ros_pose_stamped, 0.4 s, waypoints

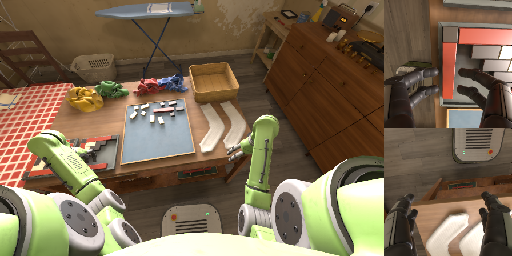R 359 -285 71, 0 0 -100, 0 100 0, 126, tips 18 -74 147, 18 74 147, -18 74 147, -18 -74 147. L 368 476 44, 0 0 -100, 100 9 0, 34, tips 18 25 131, 18 -25 131, -18 -25 131, -18 25 131. Base. Camera 102 -4 742, 55 -4 -84, -8 -100 0
right_pose: {position: {x: 0.3593, y: -0.2846, z: 0.0711}, orientation: {x: 0.000, y: -1.000, z: 0.000, w: 0.001}}
right_gripper: {position: 0.1261}
right_thumb: {thumb_x: 0.0184, thumb_y: -0.0738, thumb_z: 0.1467}
right_index: {index_x: 0.0184, index_y: 0.0736, index_z: 0.1467}
right_middle: {middle_x: -0.0184, middle_y: 0.0737, middle_z: 0.1467}
right_ring: {ring_x: -0.0184, ring_y: -0.0737, ring_z: 0.1467}
left_pose: {position: {x: 0.3682, y: 0.4763, z: 0.0444}, orientation: {x: -0.676, y: -0.737, z: 0.000, w: 0.000}}
left_gripper: {position: 0.0337}
left_thumb: {thumb_x: 0.0184, thumb_y: 0.0250, thumb_z: 0.1307}
left_index: {index_x: 0.0184, index_y: -0.0246, index_z: 0.1309}
left_middle: {middle_x: -0.0184, middle_y: -0.0250, middle_z: 0.1308}
left_ring: {ring_x: -0.0184, ring_y: 0.0249, ring_z: 0.1312}
base: {forward: 0.0000, left: 0.0000, turn_left: 0.000}

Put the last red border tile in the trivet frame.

right_pose: {position: {x: 0.3593, y: -0.2848, z: 0.0711}, orientation: {x: 0.000, y: -1.000, z: 0.000, w: 0.001}}
left_pose: {position: {x: 0.3681, y: 0.4768, z: 0.0547}, orientation: {x: -0.676, y: -0.737, z: 0.001, w: 0.001}}
left_gripper: {position: 0.0340}
left_thumb: {thumb_x: 0.0184, thumb_y: 0.0252, thumb_z: 0.1305}
left_index: {index_x: 0.0184, index_y: -0.0249, index_z: 0.1308}
left_middle: {middle_x: -0.0184, middle_y: -0.0254, middle_z: 0.1307}
left_ring: {ring_x: -0.0184, ring_y: 0.0252, ring_z: 0.1311}
base: {forward: -0.0002, left: 0.0002, turn_left: 0.000}
